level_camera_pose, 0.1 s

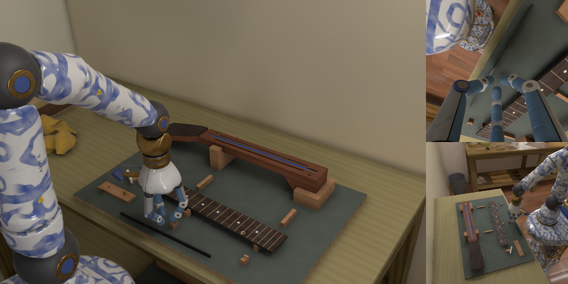R -142 718 839, 1 100 0, 57 -1 82, 14, tips 0 -15 146, 13 7 147, -13 7 147. Base. Camera 777, -2 53 85, 100 5 0
R465679460501600500557499582014t500500500i500500500m500500500 B500500500

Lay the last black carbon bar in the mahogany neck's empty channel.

R463681459501600500558500582014
